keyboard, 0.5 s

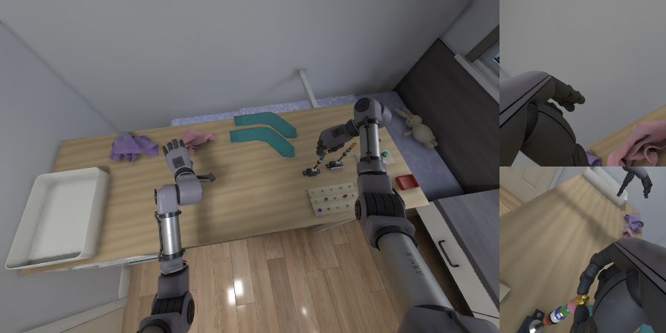R 311 677 383, 0 100 0, -99 0 -15, 3, tips 15 32 108, 22 56 109, 5 43 73, -11 40 66, -27 38 59. L -262 655 357, -30 82 49, 31 57 -76, 96, tips 15 12 123, 26 -105 124, 5 -106 125, -16 -106 122, -40 -102 103. Base. Camera 1673, 0 90 43, 100 0 0

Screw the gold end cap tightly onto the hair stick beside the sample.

R> d1 w1 e40 x3 thumb 1 3 -1 index 0 -3 -2 middle 0 0 -4 ring 0 0 -4 little 0 0 -3
